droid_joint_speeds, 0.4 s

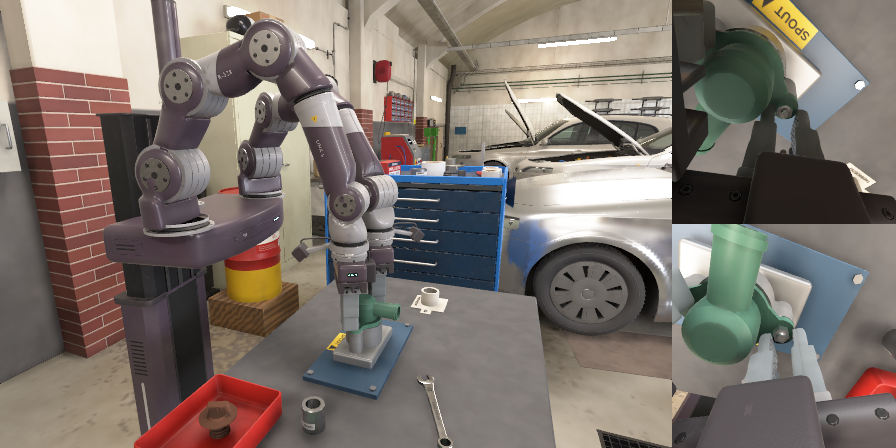R joints -1 23 37 101 0 19 -19, 398 -184 93, -1 0 -100, 34 -94 0, 18. L joints -36 41 28 73 0 38 -123, 433 -84 94, 0 0 -100, -35 94 0, 18. Torso joints 792. Base. Camera 545 -829 433, -25 94 -23, 97 25 -2

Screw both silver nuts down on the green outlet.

[0.02, 0.01, -0.01, -0.02, -0.01, 0.02, -0.80, 0.81, 0.00, -0.02, 0.01, 0.03, 0.00, -0.01, 0.80, 0.81, 0.000, 0.000, 0.000, 0.000]
